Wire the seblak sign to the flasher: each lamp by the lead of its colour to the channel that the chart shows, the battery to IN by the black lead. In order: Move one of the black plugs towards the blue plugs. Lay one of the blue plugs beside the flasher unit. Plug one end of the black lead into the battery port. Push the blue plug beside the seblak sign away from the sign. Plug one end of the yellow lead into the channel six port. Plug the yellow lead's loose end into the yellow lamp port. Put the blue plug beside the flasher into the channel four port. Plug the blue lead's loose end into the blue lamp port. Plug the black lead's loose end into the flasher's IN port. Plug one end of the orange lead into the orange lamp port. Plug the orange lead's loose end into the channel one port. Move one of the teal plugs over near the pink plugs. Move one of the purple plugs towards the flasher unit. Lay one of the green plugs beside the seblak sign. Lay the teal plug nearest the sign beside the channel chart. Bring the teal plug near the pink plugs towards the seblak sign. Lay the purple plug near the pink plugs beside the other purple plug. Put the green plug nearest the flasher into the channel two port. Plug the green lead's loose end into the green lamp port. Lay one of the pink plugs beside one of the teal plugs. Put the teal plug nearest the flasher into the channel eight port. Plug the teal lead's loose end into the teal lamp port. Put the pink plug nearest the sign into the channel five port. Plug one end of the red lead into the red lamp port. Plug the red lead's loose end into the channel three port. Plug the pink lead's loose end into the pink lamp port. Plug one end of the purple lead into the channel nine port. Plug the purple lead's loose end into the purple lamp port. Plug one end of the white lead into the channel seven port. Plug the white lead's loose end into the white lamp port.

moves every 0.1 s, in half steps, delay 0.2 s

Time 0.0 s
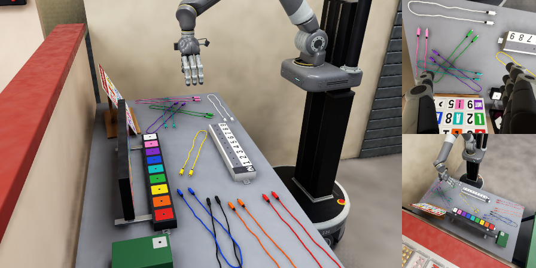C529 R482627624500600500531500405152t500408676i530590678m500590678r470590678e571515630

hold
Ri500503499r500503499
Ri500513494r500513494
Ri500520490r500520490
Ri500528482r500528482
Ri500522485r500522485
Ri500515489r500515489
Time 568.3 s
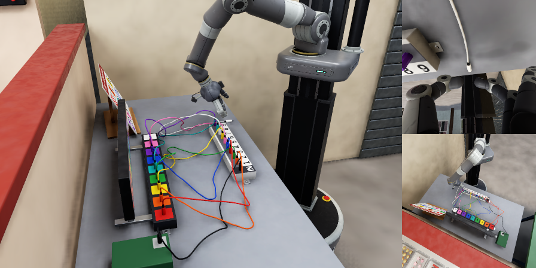C529 R524671612549587510490494599021t500477658i530622660m500521660r470625657e530532557

R497500499498482505500
R499500498499492503500t500502500m500499500
Ri500503497m500499500
Rt500501500
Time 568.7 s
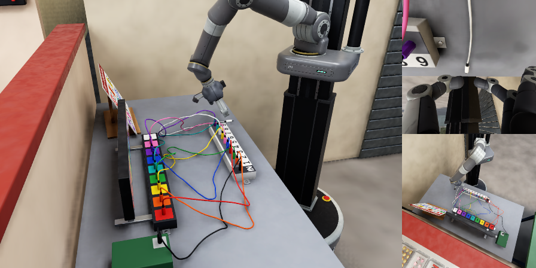C529 R524671612542589517474494596019t500477658i530621660m500520660r470625657e532530555

hold
R505506502i500503497
R514522502499498503500
R523538503500498504500i500503497
R523542503500498504500i500503497
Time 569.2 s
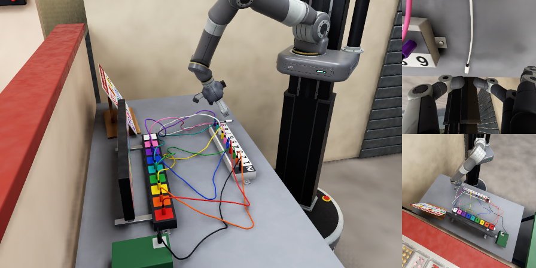C529 R524672612542589517474494596017t500479658i530619662m500519660r470625657e531530555

R516538502i500503497
R507528501i500507494
R503520501
R500514500i500507494
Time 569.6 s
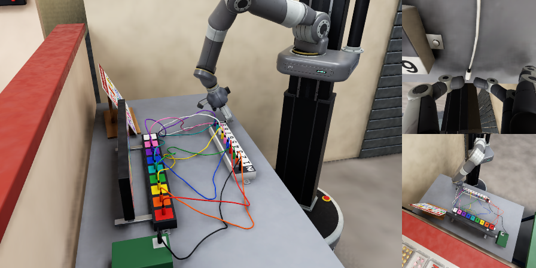C529 R529681613539590517473494596017t500479658i530617663m500519660r470625657e529535556

R500508500
hold
hold
Rt500502500m500498500
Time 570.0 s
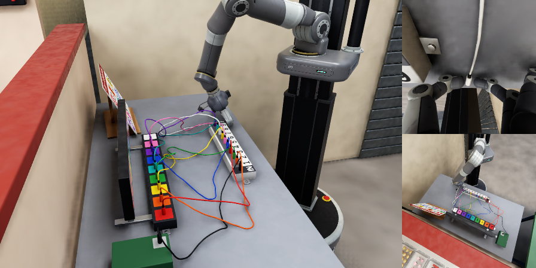C529 R529683613539590517473494596017t500479658i530625657m500519660r470625657e528537556

Rt500505500m500495500
hold
Rt500504500m500495500
Rt500504500m500495500
Rm500495500
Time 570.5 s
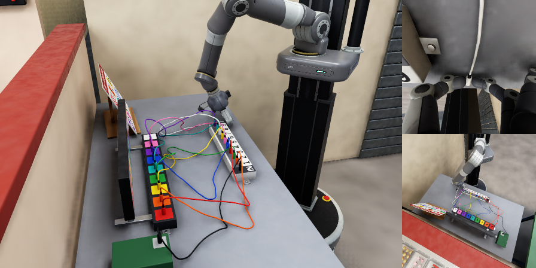C529 R529683613539590517473494596008t500483658i530625657m500515660r470625657e528537556

Rt500504500m500499500
Rt500504497i500499501m500492495r500498502
Rt500511492i500496504m500481487r500494505
R500502500t500517487i500492507m500471479r500493506
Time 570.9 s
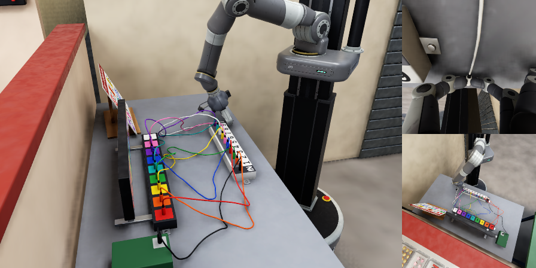C529 R529683613539590517473494596005t500485659i530625657m500513660r470625657e528536556

Ri500491508m500471479r500492506
Rt500517488i500492507m500472481r500492506
Rt500519487i500491507m500470479r500492506
Ri500490507r500492505
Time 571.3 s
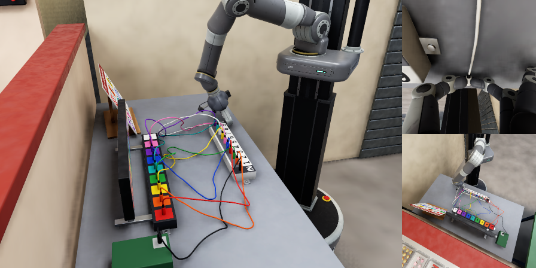C529 R529683613539590517473493596004t500485658i530620661m500512660r470616664e528537556

Rt500519486i500490508r500492505
Rr500492505
Ri500492506r500492505
Rr500492505
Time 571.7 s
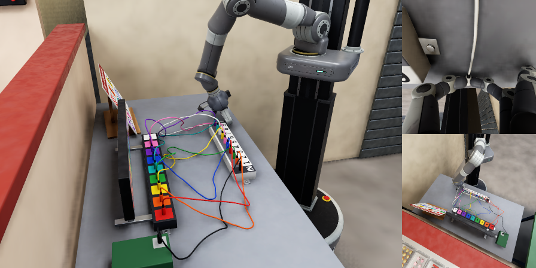C529 R528683613538591519473492596004t500485659i530616665m500512660r470607670e529536555

Rr500493504
hold
R504496498
R504490498
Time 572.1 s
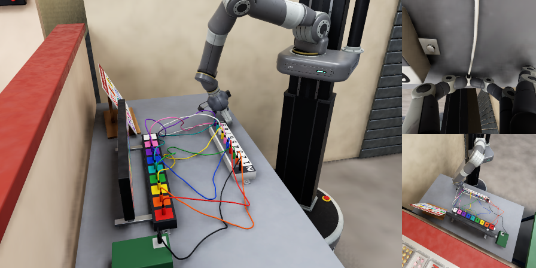C529 R528683613538591519473492596004t500485659i530616665m500512660r470599675e529537555

R502478499
R500464500
R500452500t500517488i500498501m500473482r500498501
R500444500t500514490i500497502m500478486r500496502
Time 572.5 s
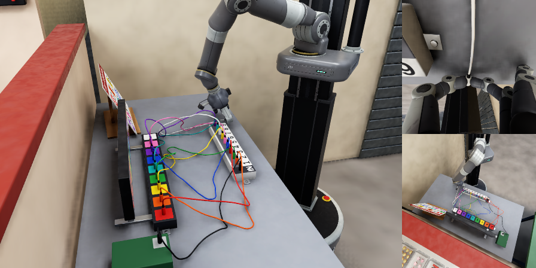C529 R529678613539591518473493596004t500485659i530608670m500512660r470598675e530532556

R501430502t500511493i500497502m500483490r500495502
R501416502t500512492m500481488r500498501
R503406501t500514490i500500499m500478485
R500402500t500516489m500475483r500500499
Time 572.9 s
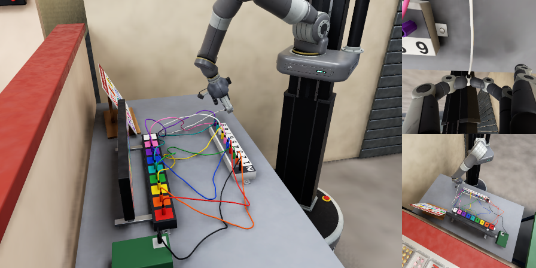C529 R529662613538591517473494596004t500485659i530606672m500512661r470594677e538520555

R492410501498500501500t500518487i500502498m500473480r500501499
R478420501496498506500t500519486m500470478r500500499
R451440504489496516500i500506496
R419460505483496525500
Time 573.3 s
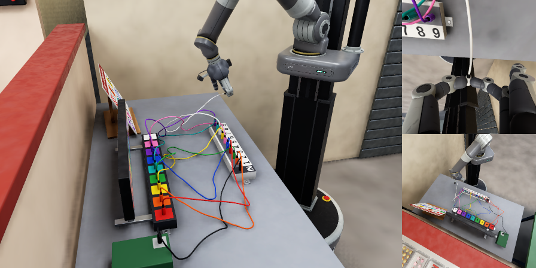C529 R526642613535592516472495596004t500485659i530601674m500512661r470594676e550505557

R393478511478494534500
R377492518474492540500
R375496519472492545500
R381498514473494547500
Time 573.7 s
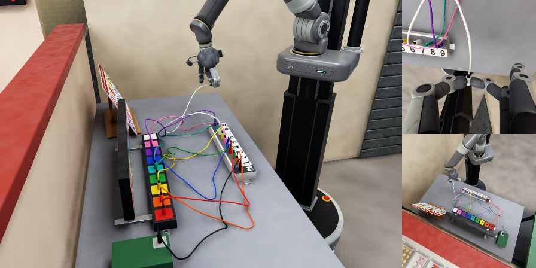C529 R504637615511599501468503595004t500485659i530602674m500512661r470594676e550497572

R393500491476494548500
R405500459477494547500
R417498441478494545500
R433498434482496539500
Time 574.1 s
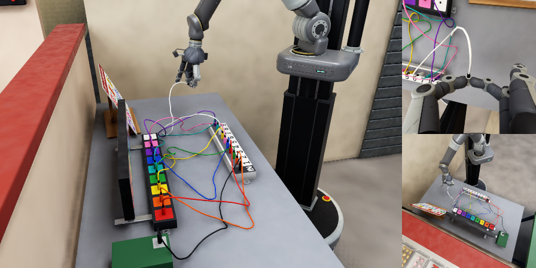C529 R479637612479596482461508592004t500485659i530602674m500512661r470594676e547495590

R445498430483496536500
R450500428483496536500
R454500431484498533500
R455502433486498533500e473524488
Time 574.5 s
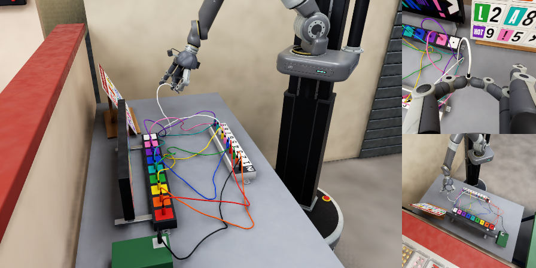C529 R465636597455584469455508589004t500485659i530602674m500512661r470594676e546495600

R450506422483496536500
R443508412481496541500
R444518413484498542500
R450534417485498540500
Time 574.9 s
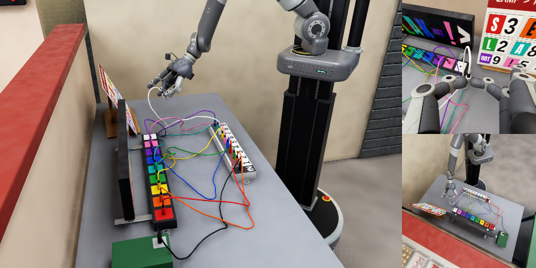C529 R453637580436565459450506586004t500485659i530602674m500512661r470594676e538503596

R463556431488500532500
R476576456492500521500
R489584476495500513500e449596490
R498582490e460584498
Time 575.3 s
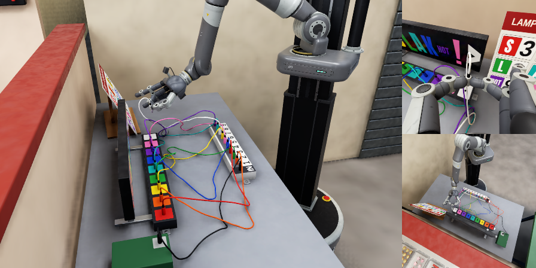C529 R443647566424546453448501585004t500485659i530602674m500512661r470594676e525522588

R501566497e472564497
R504544498t500520487e484542498
R504524498t500518488i500505497m500473481r500499501
R502510499t500515491i500503498m500477486r500496502
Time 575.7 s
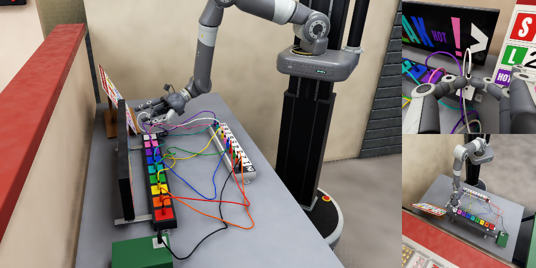C529 R443662564423543453448501585004t500485659i530602674m500512661r470594676e519536588

Rt500512493m500482490r500495502
Rt500511493i500502498m500483490r500498501
Ri500504497r500501500
R499502498498500501500
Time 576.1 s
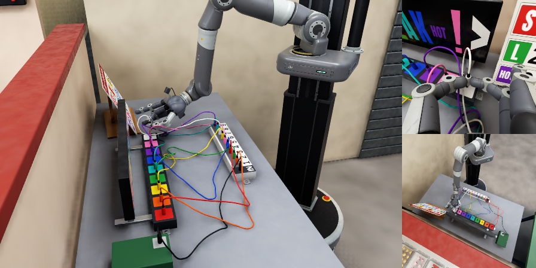C529 R443663564423543453448501586004t500484659i530601674m500512661r470590678e518537588

R496510495497500503500i500507496m500483490r500502499
R492518493497500503500
R492520493497500503500
R493516494497500503500
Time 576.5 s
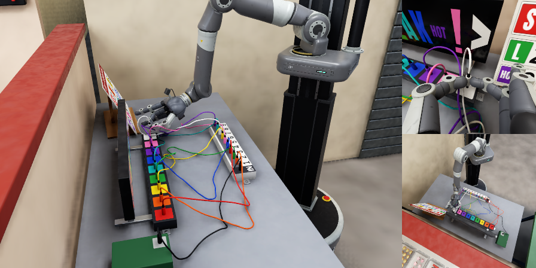C529 R442665563422541452448501585004t500484659i530604673m500512661r470593677e517540588

R499514498
R499512498
R500512500
R502510499
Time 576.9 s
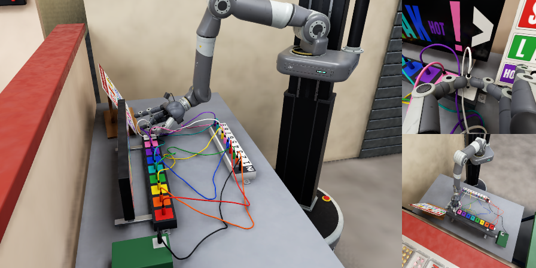C529 R441668563422539452448502585004t500484659i530607671m500512661r470593677e516545588

hold
hold
R500502500r500501500
R503504501t500512492m500482489
